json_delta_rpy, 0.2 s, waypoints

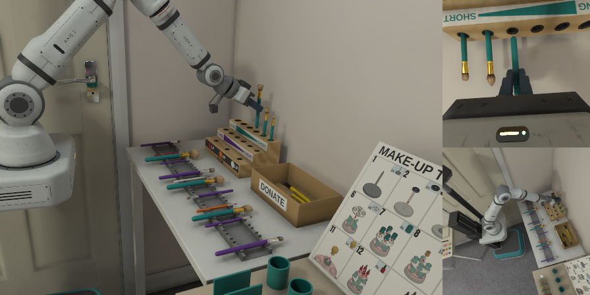R 776 123 201, 83 14 -54, -16 99 1, 11. Camera 259 -1057 522, 29 89 -35, 95 -30 4

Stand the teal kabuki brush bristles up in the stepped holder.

{"arm": {"position": {"x": -1.0, "y": -0.1, "z": -0.4}, "rotation": {"roll": 0.0, "pitch": -0.1, "yaw": -0.1}, "grip": 0.00}}
